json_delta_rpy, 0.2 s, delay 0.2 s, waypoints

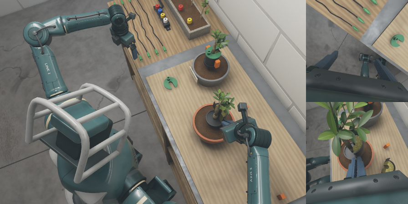R 462 -212 1018, 22 57 -79, 93 -37 0, 4. L 437 342 1013, 0 0 -100, 0 -100 0, 110. Base. Camera 65 -345 1922, 26 39 -88, 72 -69 -9

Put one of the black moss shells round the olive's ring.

{"right": {"position": {"x": -7.1, "y": 5.0, "z": -0.3}, "rotation": {"roll": 0.2, "pitch": -0.1, "yaw": -1.0}, "grip": 0.00}, "left": {"position": {"x": -0.8, "y": 0.3, "z": -0.1}}, "base": {"forward": 0.0, "left": -0.1, "turn_left": 0.0}}
